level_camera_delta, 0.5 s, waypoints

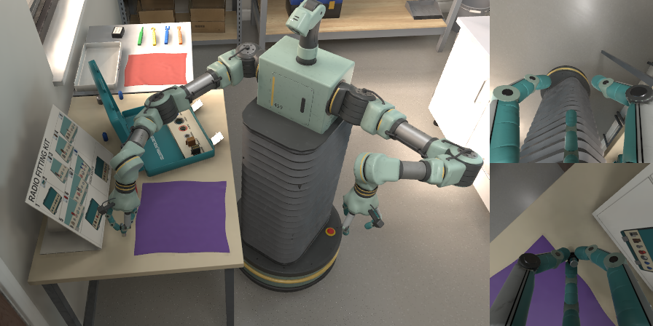R -365 1188 825, -17 94 -28, -45 18 87, 10, tips 0 -11 146, 12 7 146, -12 7 146. L 336 1085 777, 0 100 0, -66 0 -75, 64, tips 0 40 147, 34 -20 147, -34 -20 147. Base. Camera 1259, 1 73 68, 100 -2 0

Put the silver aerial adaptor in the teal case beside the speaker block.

R596476582497582468490t500512494i486491491m515491490 L499500500500500500501t500500500i501500500m499500500 B500500500
